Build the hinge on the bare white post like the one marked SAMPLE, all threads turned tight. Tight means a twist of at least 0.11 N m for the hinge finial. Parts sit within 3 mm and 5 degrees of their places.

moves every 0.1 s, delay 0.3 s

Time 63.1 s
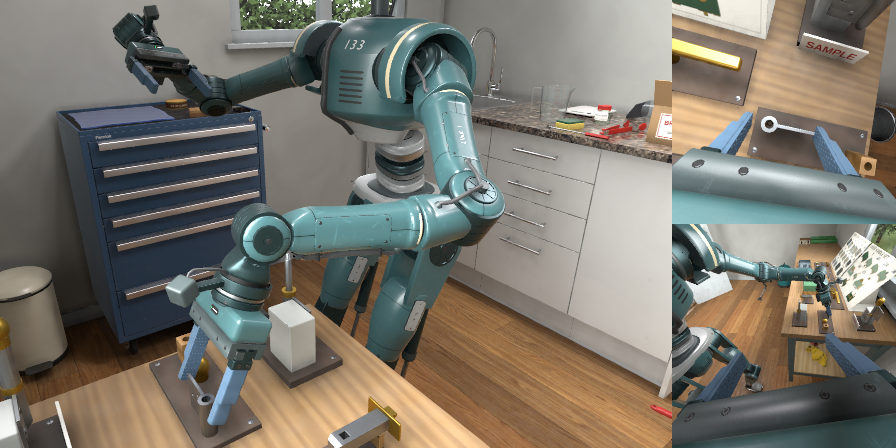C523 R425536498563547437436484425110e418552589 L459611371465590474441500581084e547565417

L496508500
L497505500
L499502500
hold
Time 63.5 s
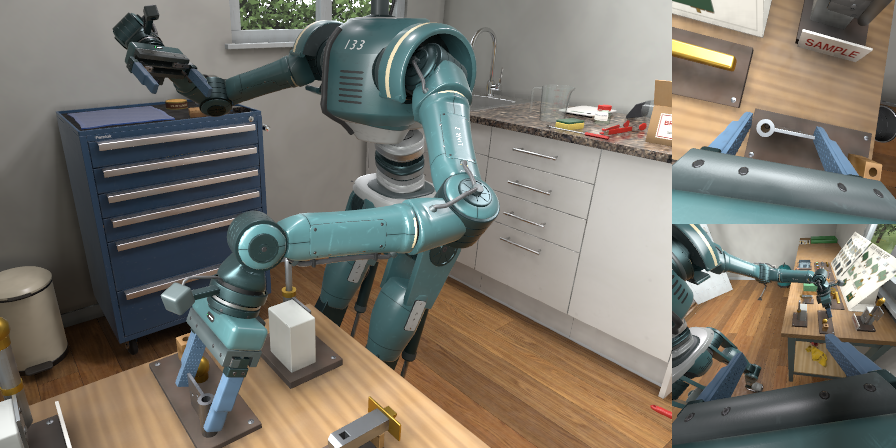C523 R425536498563547437436484425110e418552589 L458614371466590474441501581084e545566417

L500500500500500500472
hold
hold
hold
hold
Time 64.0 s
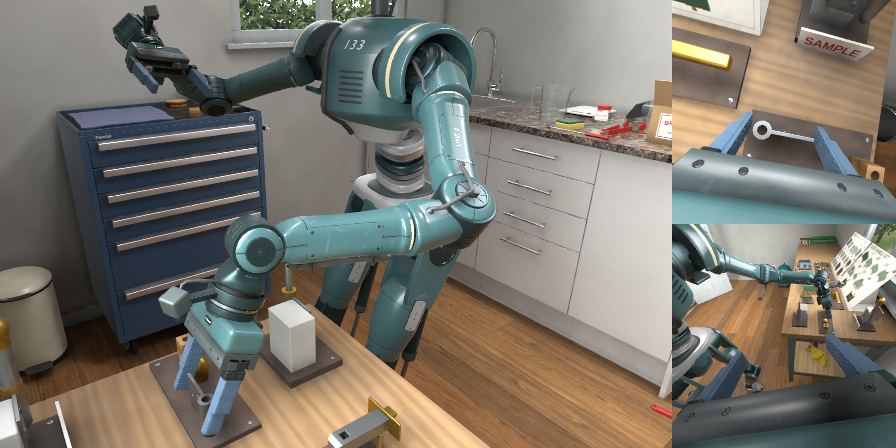C523 R425536498563547437436484425110e418552589 L457615371466590474441501581084e544566417

hold
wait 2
L500493500
L501484501
L502470505
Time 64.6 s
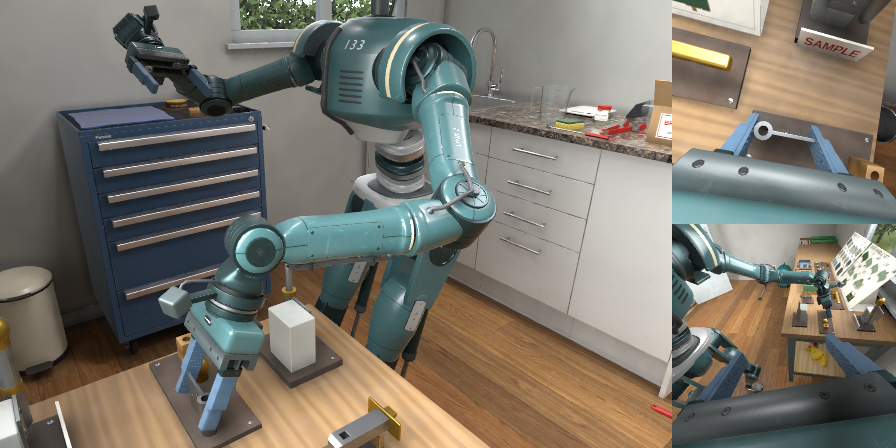C523 R425536498563547437436484425110e418552589 L457614371466590474441501581068e544566417

L504461512
L509460523
L514466534501501500500e521491497
L516470538
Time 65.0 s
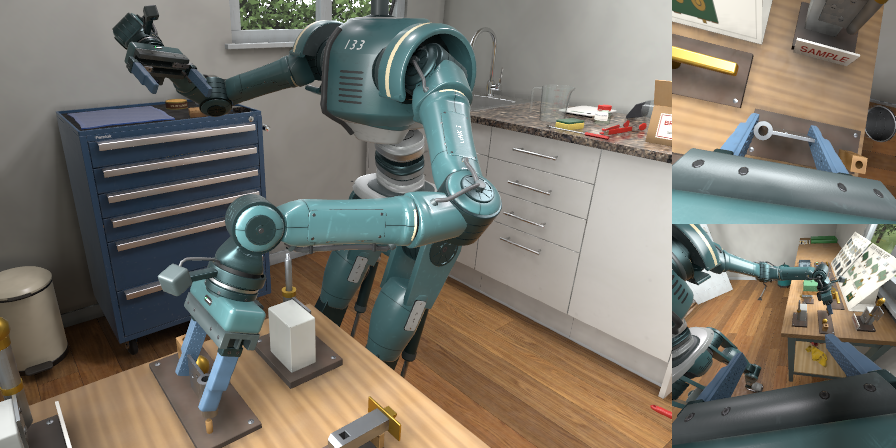C523 R425536498563547437436485425110e418552589 L458603374466590474441502581068e547563415

L517471539
L517471540
L517472541
L518474541
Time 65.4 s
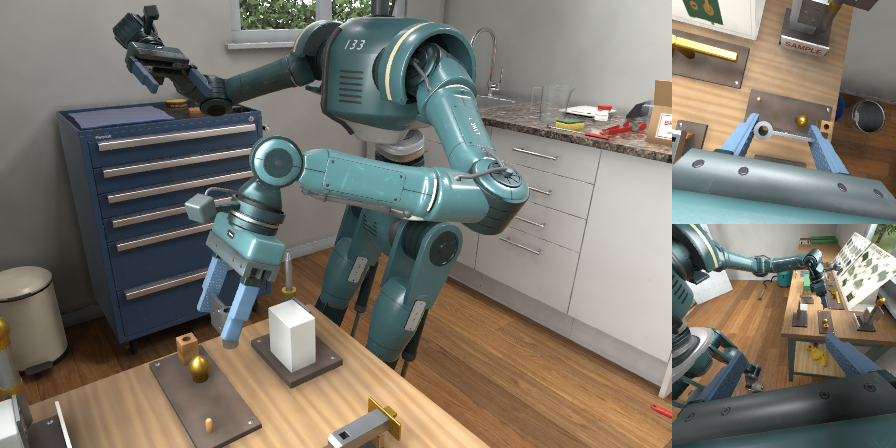C523 R425536498563547437436484425110e418552589 L465589389465590474442501581068e556558414

L518475541
L518477541
L517480538
L513491528
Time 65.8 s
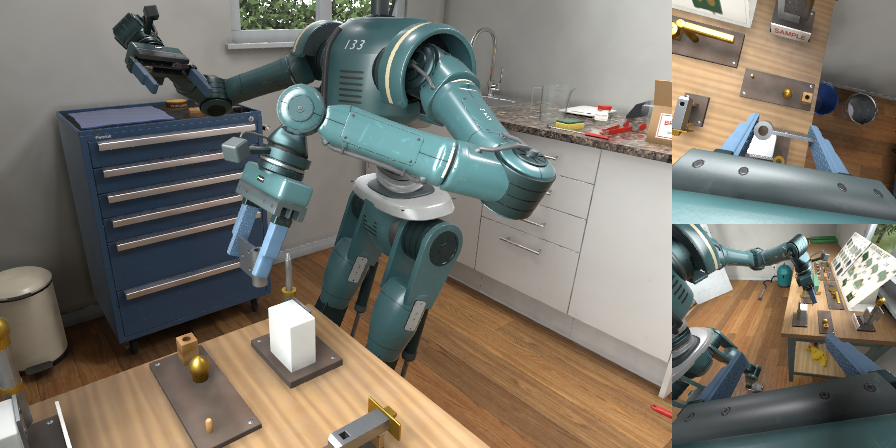C523 R425536498563547437436485425110e418552589 L471579404465590474442501581068e561553413

L507502518
L503507508
L501505503
L500503500
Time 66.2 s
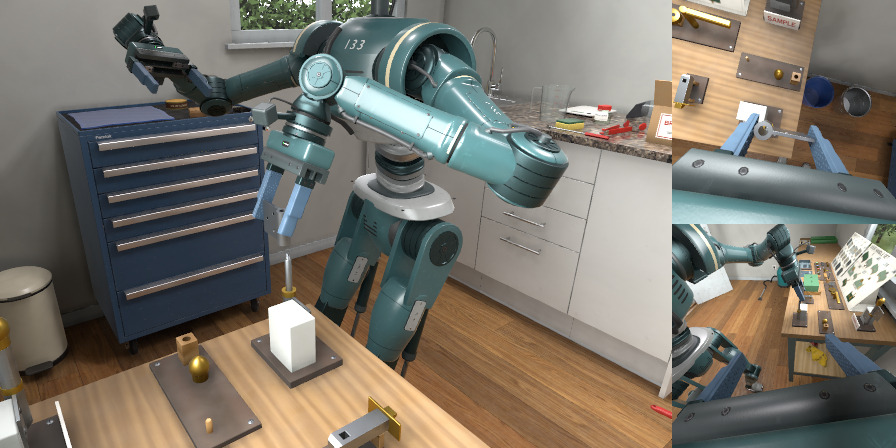C523 R426536498563547437436484425110e418552589 L478573418465590474442501581068e565549413

L500501500
hold
hold
L500504498500501500500
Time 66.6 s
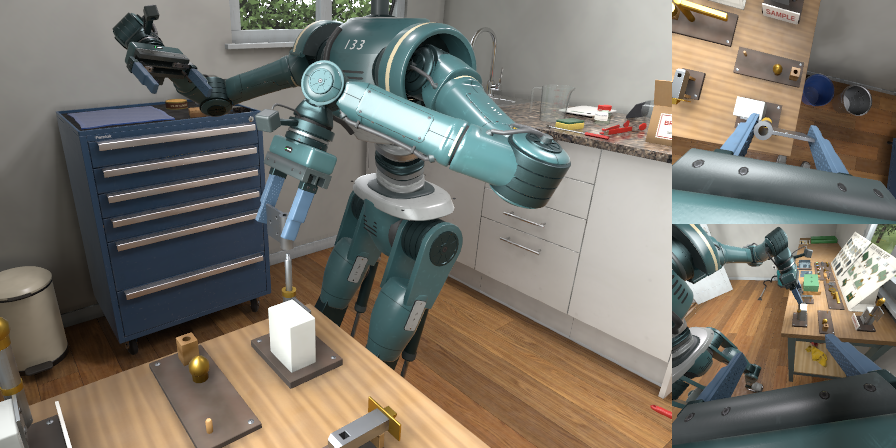C523 R425536498563547437436484425110e418552589 L478575419465590474442501581068e565549413

L500509496e506500501
L501516496501501500500e507503503
L501522499e508504504
L500525500500500500500
L500525500
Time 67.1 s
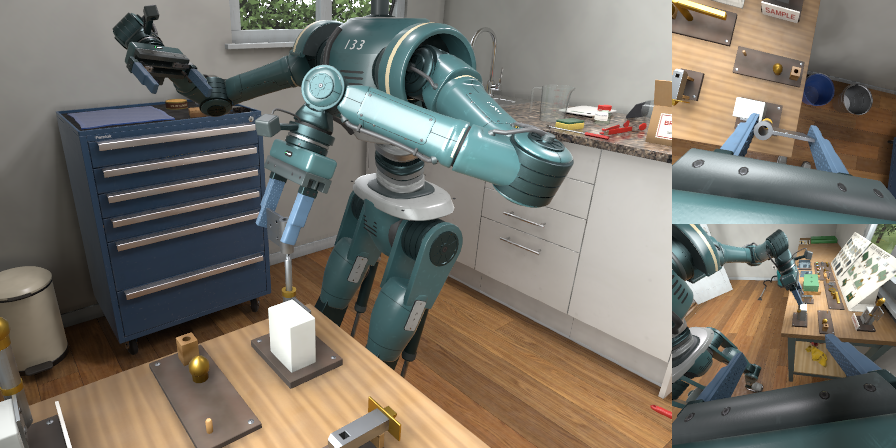C523 R425536498563547437436484425110e418552589 L478578418465590475442501582068e567550414

L500522500
L501516500
L501508500
L500503500
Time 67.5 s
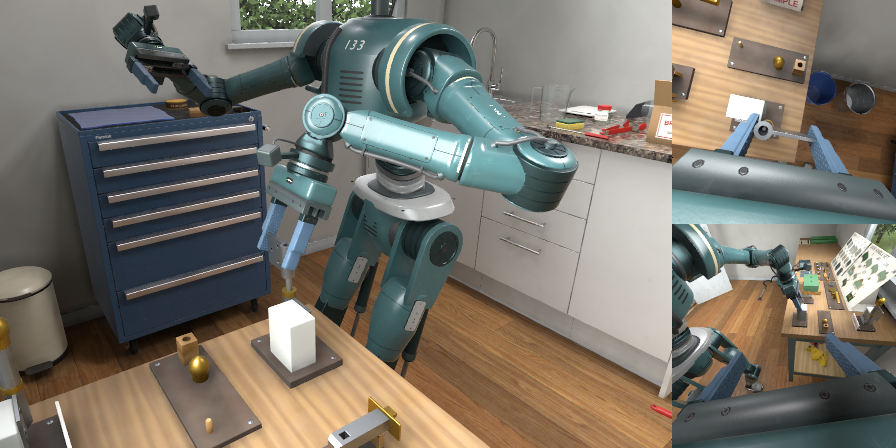C523 R425536498563547437436484425110e418552589 L478588418465590475443501582068e570552415

hold
hold
L500501500500500500511
hold
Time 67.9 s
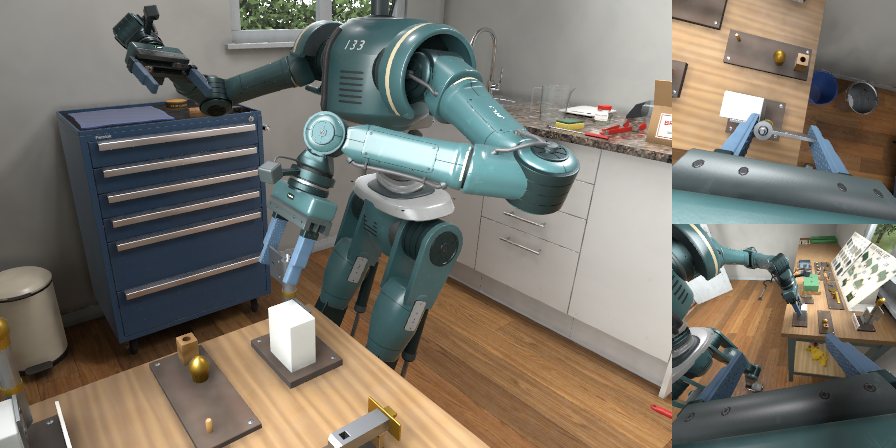C523 R426536498563547437436484425110e418552589 L478592418465590475443501582068e570553416

hold
hold
hold
hold
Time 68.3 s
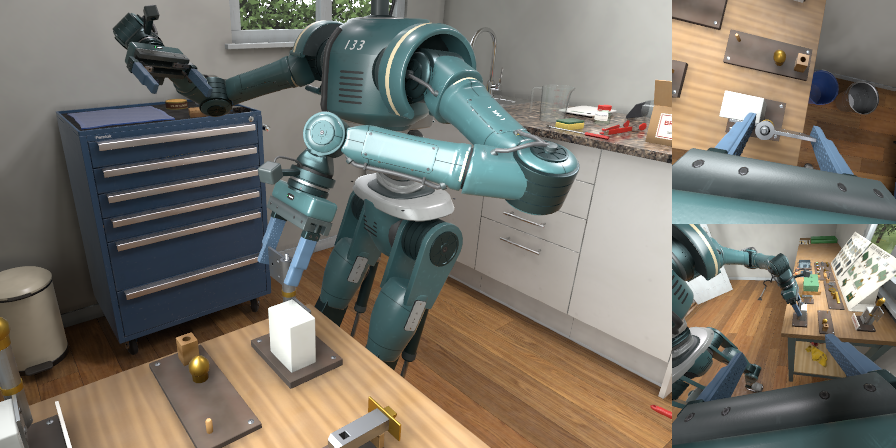C523 R425536498563547437436484425110e418552589 L478592418465590475443501582079e570553416

L500492500
L500483500
L499470499501499500500
L497462497501497499500
L492475491503492498500
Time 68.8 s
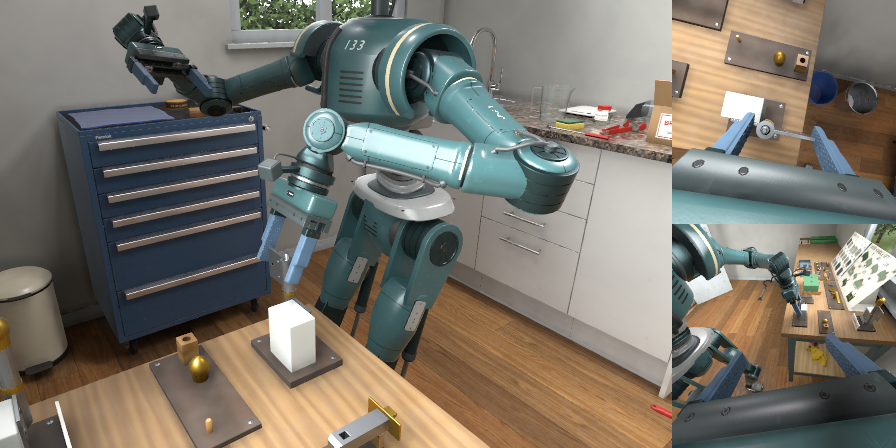C523 R425536498563547437436484425110e418552589 L478590418465590475442501582079e570552416

L486496485506488496465
L483509482508485495500
L484512482507484495500
L484514482507484496500e475505499
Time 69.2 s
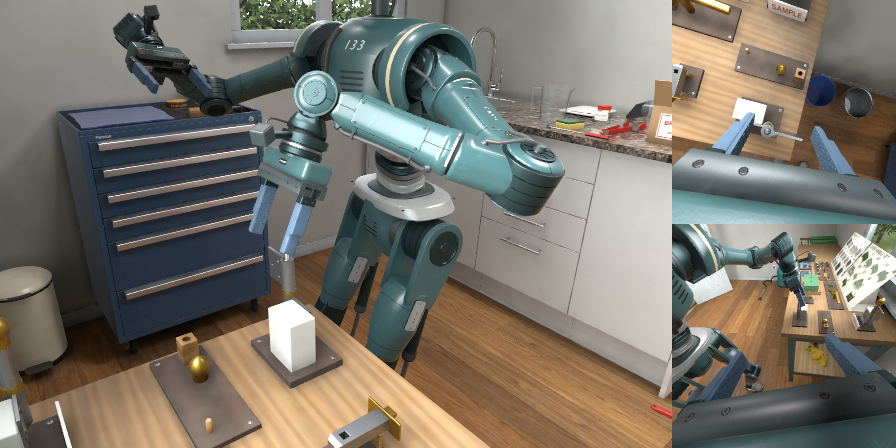C523 R426536498563547437436484425110e418552589 L475579414471593476434498575074e560555414

L484515481507485496500e477501499
L484517481507485496500e475505501
L484519482507485496500
L484521482506484496500
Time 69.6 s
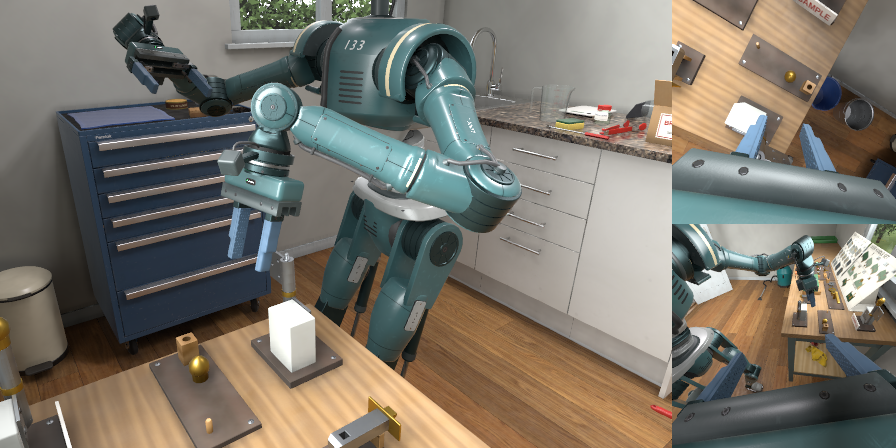C523 R425536498563547437436484425110e418552589 L469584407481596481420496560044e551558413

L484522482506484496500
L484523482507485496500
L484525482507485496500
L484529483506486496500
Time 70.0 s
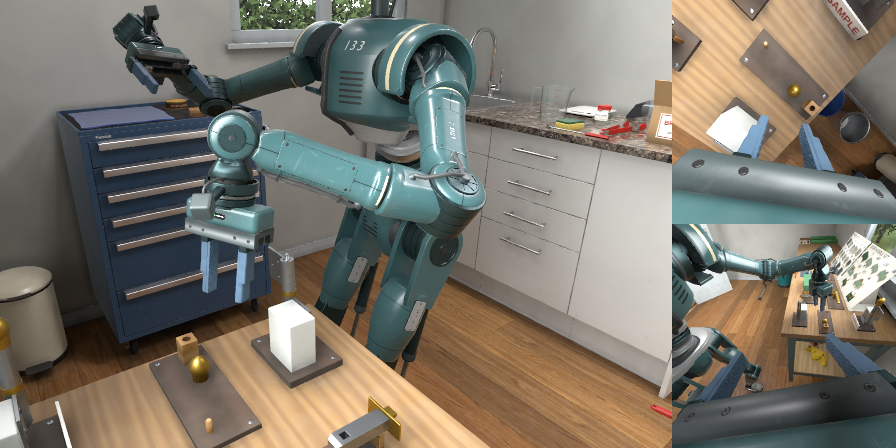C523 R425536498563547437436484425110e418552589 L462592400491599488408497540044e539561414

L486531485505487497500
L492528491503492498500
L497523496
L500515499
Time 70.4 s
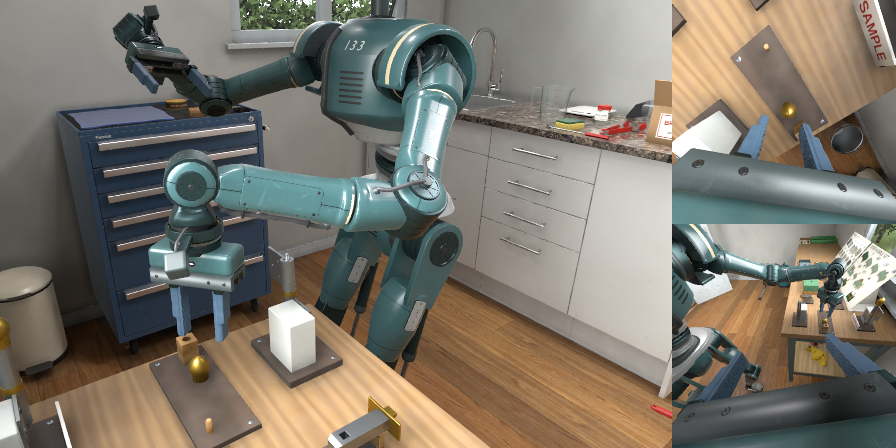C523 R425536498562547437436484425110e418552589 L455604392499600498402500519044e527563417

L501508500
L500503500
hold
hold
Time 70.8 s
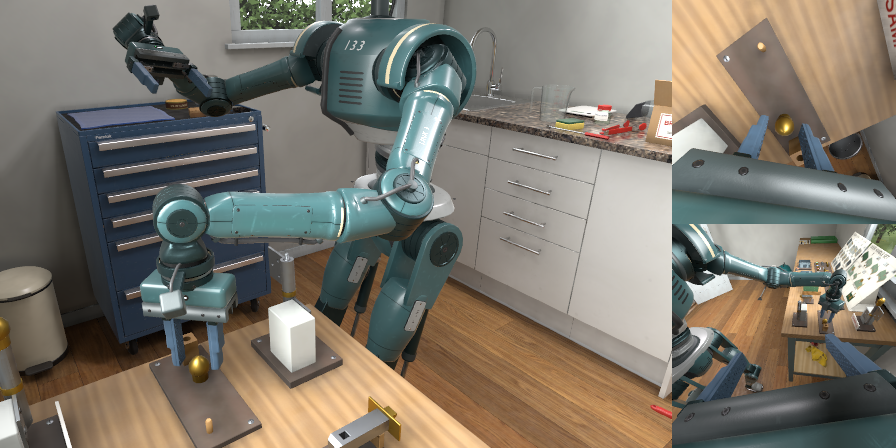C523 R425536498563547437436484425110e418552589 L454613391501600499401501514044e523565420

L500504501
L500508502
L499510502
L499509502
hold
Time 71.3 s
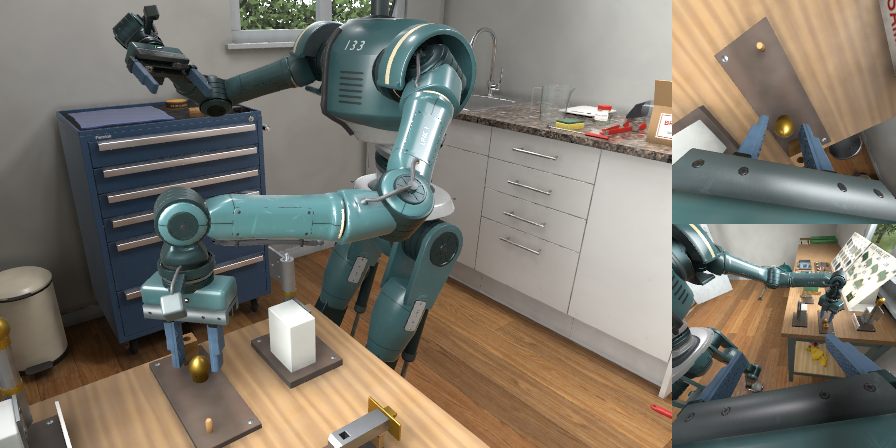C523 R425536498563547437436484425110e418552589 L454614391500600499401501514044e523565420

hold
L500500500
L500500500500500500478
hold
